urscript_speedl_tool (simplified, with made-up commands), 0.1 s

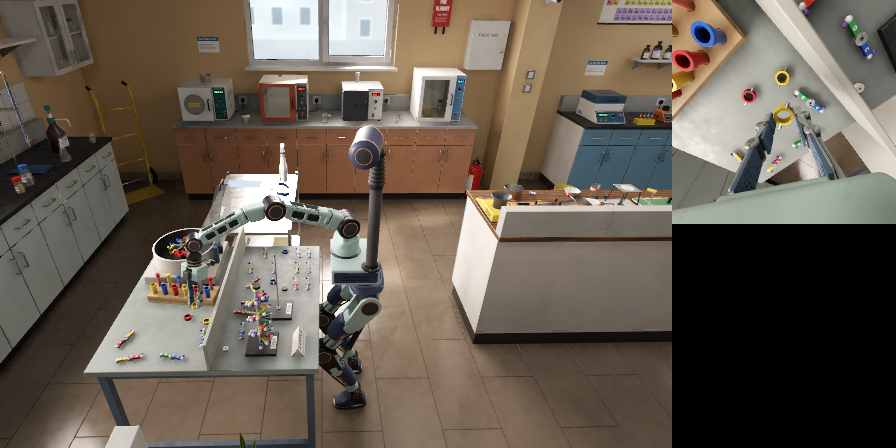R -593 1208 1383, -9 98 -16, 87 0 -49, 33. Base. Camera 1351, 1 51 86, 100 -1 0

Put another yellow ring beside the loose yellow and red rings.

speedl(in_tool([-0.012, -0.047, 0.255, 0.05, 0.01, 0.33]), a=5)
rq_move(205)
set_base([0.000, 0.000, 0.00])
